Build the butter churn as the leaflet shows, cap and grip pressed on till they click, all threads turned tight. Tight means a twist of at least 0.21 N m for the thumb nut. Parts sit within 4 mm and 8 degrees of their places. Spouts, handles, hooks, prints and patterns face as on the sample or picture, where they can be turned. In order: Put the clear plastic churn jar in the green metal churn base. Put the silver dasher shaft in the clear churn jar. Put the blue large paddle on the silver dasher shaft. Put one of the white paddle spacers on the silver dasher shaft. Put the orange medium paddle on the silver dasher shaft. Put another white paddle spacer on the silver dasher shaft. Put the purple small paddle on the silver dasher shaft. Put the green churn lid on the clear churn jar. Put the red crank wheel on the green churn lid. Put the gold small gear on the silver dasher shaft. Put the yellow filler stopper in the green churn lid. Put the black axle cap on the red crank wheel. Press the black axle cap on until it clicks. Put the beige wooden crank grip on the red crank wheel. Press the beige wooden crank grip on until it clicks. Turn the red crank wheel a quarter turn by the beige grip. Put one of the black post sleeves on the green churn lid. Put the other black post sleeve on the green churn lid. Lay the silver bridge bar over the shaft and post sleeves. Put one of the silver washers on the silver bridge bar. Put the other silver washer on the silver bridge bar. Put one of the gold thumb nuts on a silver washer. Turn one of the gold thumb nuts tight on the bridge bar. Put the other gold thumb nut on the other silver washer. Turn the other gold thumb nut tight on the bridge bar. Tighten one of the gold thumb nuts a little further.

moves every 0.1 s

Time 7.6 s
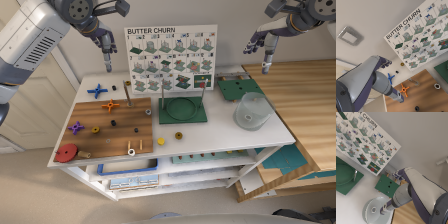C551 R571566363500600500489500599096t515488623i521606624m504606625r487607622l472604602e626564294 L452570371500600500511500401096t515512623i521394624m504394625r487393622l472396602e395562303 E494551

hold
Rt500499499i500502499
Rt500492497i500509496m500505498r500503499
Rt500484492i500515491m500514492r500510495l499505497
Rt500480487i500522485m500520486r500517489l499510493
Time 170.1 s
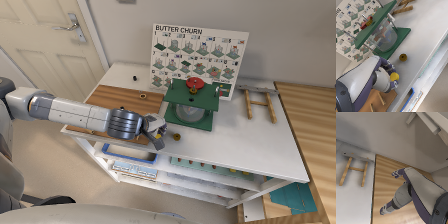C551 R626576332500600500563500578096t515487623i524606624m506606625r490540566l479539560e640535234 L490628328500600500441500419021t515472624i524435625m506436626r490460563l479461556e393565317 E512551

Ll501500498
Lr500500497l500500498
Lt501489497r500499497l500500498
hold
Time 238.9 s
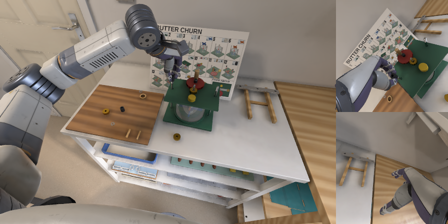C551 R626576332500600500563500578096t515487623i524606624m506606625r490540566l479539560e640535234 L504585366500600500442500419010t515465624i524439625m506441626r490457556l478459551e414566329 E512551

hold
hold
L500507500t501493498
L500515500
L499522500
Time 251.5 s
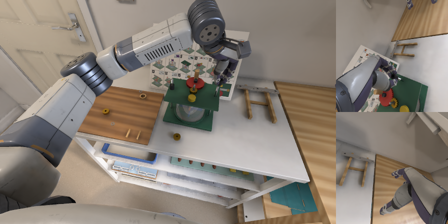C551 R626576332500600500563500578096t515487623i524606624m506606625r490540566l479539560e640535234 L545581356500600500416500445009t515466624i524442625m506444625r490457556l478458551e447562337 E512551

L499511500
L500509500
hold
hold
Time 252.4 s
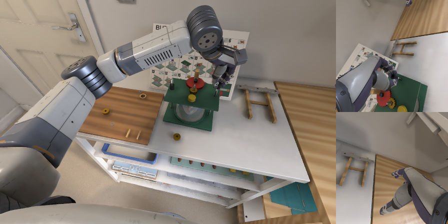C551 R626576332500600500563500578096t515487623i524606624m506606625r490540566l479539560e640535234 L545585356500600500416500445009t515466624i524442625m506444625r490457556l478458551e446564336 E512551

L500515500
L500523500
L500523500
L499521499
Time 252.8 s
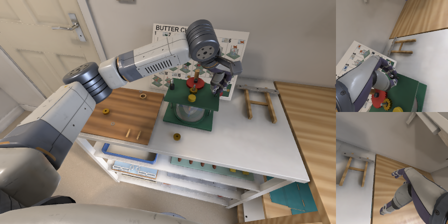C551 R626575332500600500563500578096t515487623i524606624m506606625r490540566l479539560e640535234 L545593356500600500416500445009t515466624i524442625m506444625r490457556l478458551e445568336 E512551

L500516500t501491497i499505498m500503499
Lt500497499i499502499m500501499
Lt500501500i500499500m500499500
Lt500503500i500497500m500497500
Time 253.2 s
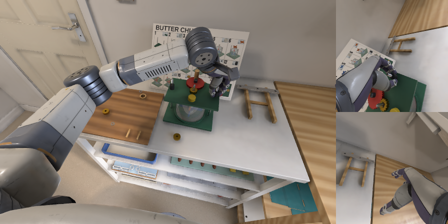C551 R626576332500600500563500578096t515487623i524606624m506606625r490540566l479539560e640535234 L545595356500600500416500445010t514467624i524441625m506443625r490457556l478458551e445571335 E512551

Lt500505500i500495500m500495500
Lt500510500i500490500m500488500r500502503l500502504
Lt500507500i500492500m500489500l500501503
Lt501504500m500493500r500502507l501502506
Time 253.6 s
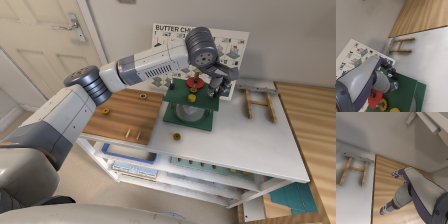C551 R626576332500600500563500578096t515487623i524606624m506606625r490540566l479539560e640535234 L545595356500600500416500445030t514476624i524431625m506431625r490459559l478459554e445571335 E512551

Lt501500500m500499500r500500504l500500503
Lr500501503l500500503
Lr500500502l500500502
hold
Lr500500502
Lr500500502l500500501
hold
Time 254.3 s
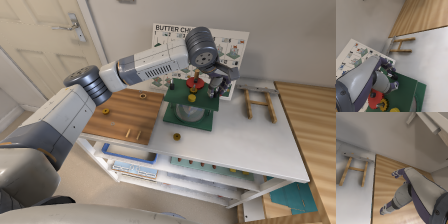C551 R626576332500600500563500578096t515487623i524606624m506606625r490540566l479539560e640535234 L545595356500600500416500445030t515475624i524431625m506431625r490459565l478460558e445571335 E512551

hold
Ll501501501
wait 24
R499505507500499500500t500509502i500494501m500495500 L500491500
R497511515500497500500t500518502i500484501m500488500 L499482500
R495519528500494500500i500485501m500488500 L497471501500499500500
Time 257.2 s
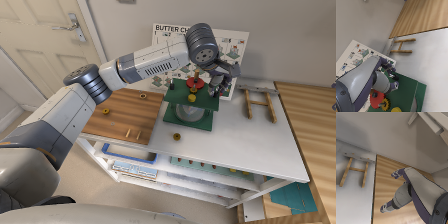C551 R626577335500600500561500579089t515495624i524598625m506601625r490540566l479539560e640535237 L545592356500600500416500445030t515475624i524431625m506431625r490459566l479461560e445569336 E512551

R493526538500492500500t500512500i500488500m500488500 L491468502500498501500e495480503
R491531546500491500500t500510500i500488500m500488500 L476469503500496500500e483481502
R490534550500490500500t500513500i500488500m500488500 L459474506500493500500
R489535551500490500500t500512500i500488500m500488500 L446480507499491500500
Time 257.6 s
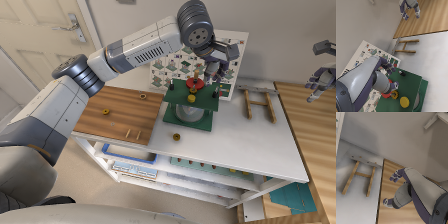C551 R623587348500600500553500585061t515509625i524584625m506587625r490540566l479539560e636533251 L539582356500600500419500442030t515475624i524431625m506431625r490459566l479461560e439563336 E512551

R489536552501490500500t500503500i500495500m500489500e483502548 L439485508500490500500
R490536552501489500500t500502500i500496500m500495500 L436490508500489500500
R491535552501489500500t500498500i500499500m501500500 L436494508500489500500
R491535552501490500500t500509498i500495499m500498499r500500499l500500499 L436496508499489501500
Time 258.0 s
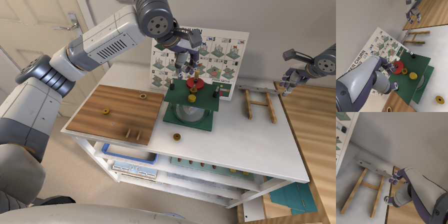C551 R619603371500600499539501592044t515516625i524575626m506576625r490540566l479539560e629535270 L512576360501600501429501430030t515475624i524431625m506431625r490459566l479461560e419562332 E512551

R491535551501490500500t500503500i500499500m500498500r500500501l501500500 L436498508499489501500e449498478
R491533549501490500500t500512498i499494499m499493499r500500499l500500499 L436499509499489500500e449497474
R492530544501491500500t500498500i500502500m500499500r500500501l500500501 L437499508500490500500
R494523534501493500500 L439500508500490501500
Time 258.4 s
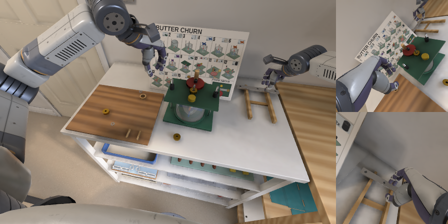C551 R615615388500600499527501596032t515524624i523571625m506572625r490540566l479539559e618546287 L489575363501600500439500421030t515475624i524431625m506431625r490459566l479461560e399562322 E512551

R496515523501495500500 L445501507500491501500
R499507512 L457501505500493500500
L471500503500495500500
R501500501 L485500502
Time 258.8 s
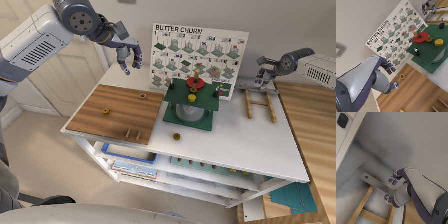C551 R614620397499600500522500598039t515520624i524574625m506574625r490540566l478539560e613551293 L468576365500600500449500414030t515475624i524431625m506431625r490459566l479461560e387561312 E512551

L495500501
hold
hold
hold
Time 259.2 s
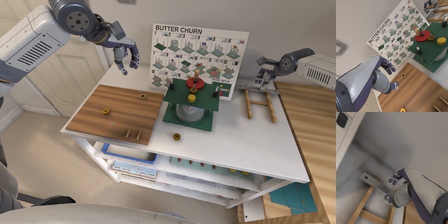C551 R614620397499600500522500598039t515520624i524574625m506574625r490540566l478539560e613551293 L467576365500600500450500414030t515475624i524431625m506431625r490459566l479461560e386561311 E512551

hold
hold
R501499500
hold
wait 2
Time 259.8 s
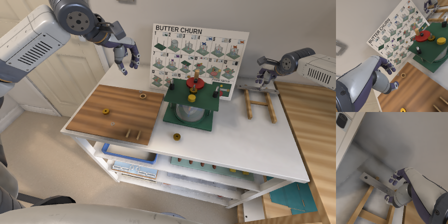C551 R614620397499600500522500598039t515520624i524574625m506574625r490540566l478539560e613551293 L467576366500600500450500414030t515475624i524431625m506431625r490459566l479461560e386561311 E512551

R500508500
R500515500
R500518500
R500513500
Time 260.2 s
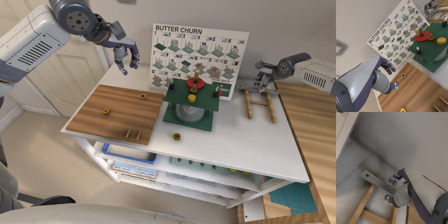C551 R614625397500600500522500598039t515520624i524574625m506574625r490540566l478539560e612553293 L467576366500600500450500414030t515475624i524431625m506431625r490459566l479461560e386561311 E512551

R500507500
hold
hold
Rt500504501i500496501m500496501
hold
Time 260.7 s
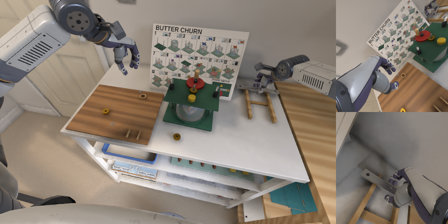C551 R614626397500600500522500598038t515520624i524574625m506573625r490540566l478539560e612555293 L467576366500600500450500414030t515475624i524431625m506431625r490459566l479461560e386561311 E512551

Rt500504500i500495500m500496500
Rt500505500i500493500m500494500
Rt500505500i500493500m500494500
Ri500494500m500495500
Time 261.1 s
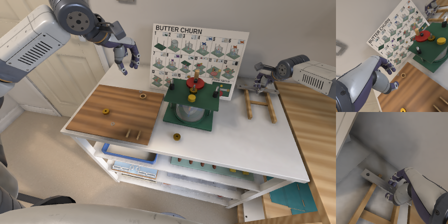C551 R614626397500600500522500598025t516526624i524566626m506566626r490540566l478539560e612555294 L467576366500600500450500414030t515475624i524431625m506431625r490459566l479461560e386561311 E512551

Rt499504500i500493500m500494500
Rt499500500i500498500m500494500
Rt500502499i500498499m500499499
R500500500t501509498i499497498m500498498r500500498l501500499
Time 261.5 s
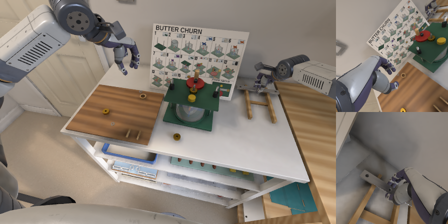C551 R614626397500600500522500598022t515525625i524562626m506562626r490540566l478539560e612554294 L467576366500600500450500414030t515475624i524431625m506431625r490459566l479461560e386561311 E512551

Rt501515496i499494498m500497497r500500497l501500497
Rt502517496i499493498m500494498
Rt501515496i499492498m499493498r500500497l501500497
Rr500500497l501500497
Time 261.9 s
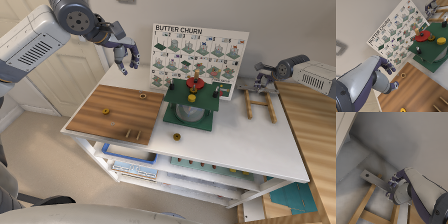C551 R614626397500600500522500598019t515529624i524563626m507563625r490540563l479539557e612555293 L467576366500600500450500414030t515475624i524431625m506431625r490459566l479461560e386561311 E512551

Rm499493497r500500497
Rt502514496r500500497l500500498
Rr500500497l500500498
hold
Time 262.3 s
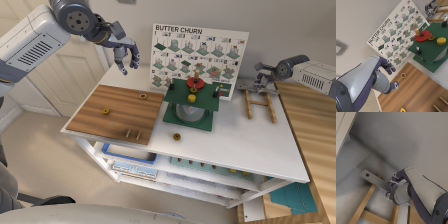C551 R614626397500600500522500598019t515528624i524562626m506563625r491540559l479539554e612555293 L467576366500600500450500414030t515475624i524431625m506431625r490459566l479461560e386561311 E512551

R500497500r500501498l500501498e499494502
R500491500e499493501
R500480500e502487498
R500467500r499501499l500501499
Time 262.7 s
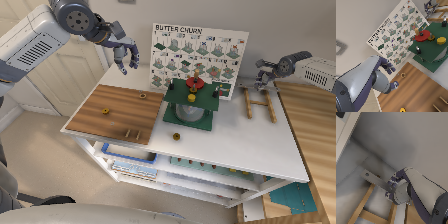C551 R614621397500600500522500598019t516528624i524562626m506563625r491541558l479540552e612552293 L467576365500600500450500414030t515475624i524431625m506431625r490459566l479461560e386561311 E512551

R500452500
R500441500
R500437500r500501499l500501499
R500437500e499471496
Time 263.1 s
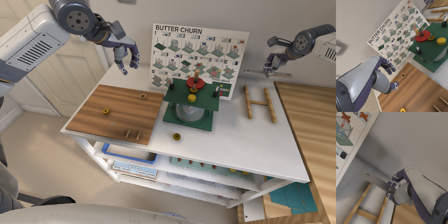C551 R614599397499600500522500598019t516528624i524562626m506563625r490542557l478542551e614542291 L467575366500600500450500414030t515475624i524431625m506431625r490459566l479461560e386561311 E512551

R496445499e497472497
R490456496r500501499
R477469491499500500500
R463476485
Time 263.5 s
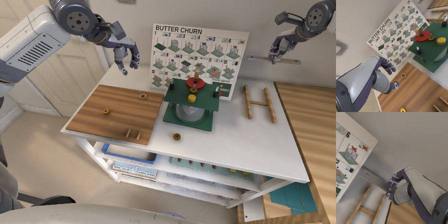C551 R608583394500600500522500598019t516528624i524562626m506563625r490542556l478542551e614533289 L467576366500600500450500414030t515475624i524431625m506431625r490459566l479461560e386561311 E512551

R449481480499501500500
R442486477e499476490
R440491476e495477495
R439495476500501500500e492480498
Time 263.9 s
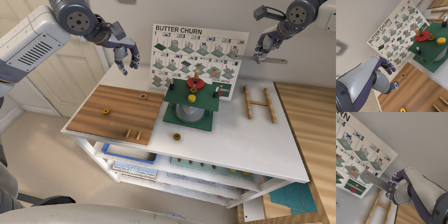C551 R586578385500600500523500597019t516528624i524562626m506563625r490543556l478542551e614524285 L467576366500600500450500414030t515475624i524431625m506431625r490459566l479461560e386562311 E512551

R439498476e488482502
R438499476499501501500
R438500476
R438501476499501501500
